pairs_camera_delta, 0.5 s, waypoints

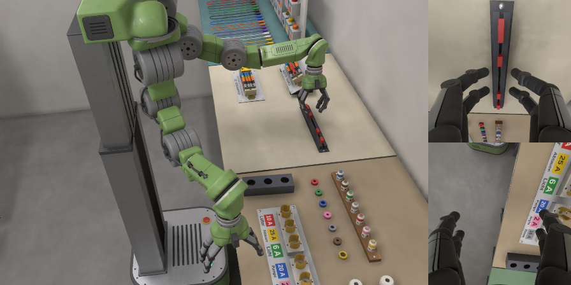R 45 294 1061, 7 75 65, 95 -25 18, 126, tips 18 -74 147, 18 74 147, -18 74 147, -18 -74 147. L 397 -138 1626, 8 87 49, 99 -11 3, 35, tips 19 26 147, 18 -25 147, -18 -25 146, -18 25 146. Base. Camera 1057, -7 -76 -65

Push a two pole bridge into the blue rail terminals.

R: position x=-1 y=-1 z=+0 rotation rx=+0.0 ry=+0.0 rz=+0.0 index index_x=+0 index_y=+0 index_z=+0 middle middle_x=+0 middle_y=+0 middle_z=+0 ring ring_x=+0 ring_y=+0 ring_z=+0 | L: position x=+1 y=+7 z=+8 rotation rx=-0.2 ry=+0.3 rz=-0.5 grip=-2 thumb thumb_x=+0 thumb_y=-2 thumb_z=+0 index index_x=+0 index_y=+2 index_z=+0 middle middle_x=+0 middle_y=+1 middle_z=+0 ring ring_x=+0 ring_y=-1 ring_z=+0 | base forward=+0 left=+0 turn_left=+0.0
